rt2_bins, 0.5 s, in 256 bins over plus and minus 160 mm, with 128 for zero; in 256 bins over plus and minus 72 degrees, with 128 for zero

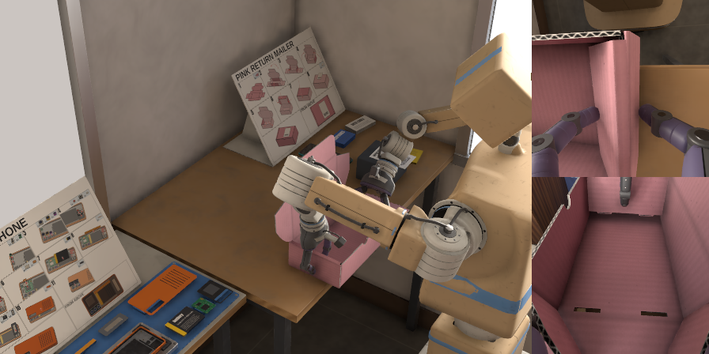R 404 -118 838, -2 81 -58, 100 2 0, 126, tips 0 -86 139, 0 87 138. L 403 86 839, 0 -22 -98, -1 98 -22, 38, tips 0 27 145, 0 -28 145. Base. Camera -374 1376 2135, 48 -67 -57, -81 -59 0

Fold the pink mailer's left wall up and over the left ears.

0 128 128 128 128 128 128 1 128 128 127 128 129 128 128 134 123 138 128 128 222 128 121 127 128 136 127 128 128 128
